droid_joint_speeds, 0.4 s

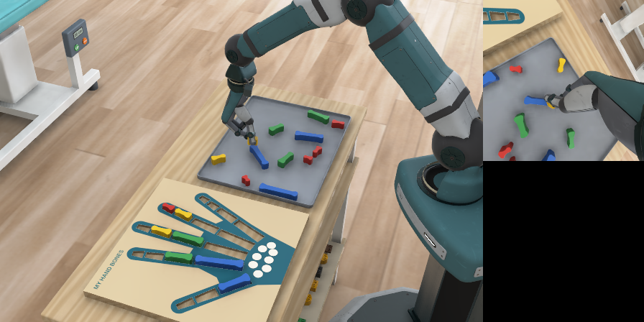R joints 49 38 92 50 -25, 387 -379 61, -55 24 -80, 73 -33 -60, 0, tips 46 44 120, 21 45 120, 5 41 64. Torso joints 530. Base. Camera 727 819 1001, -19 -75 -64, -97 25 0

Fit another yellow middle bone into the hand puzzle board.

[-0.41, -0.08, 0.16, -0.07, 1.24, 1.00, 0.000, 0.000, 0.000, 0.000, 0.000, 0.000, 0.000, 0.000, 0.000, 0.000, 0.000, 0.000, 0.000]
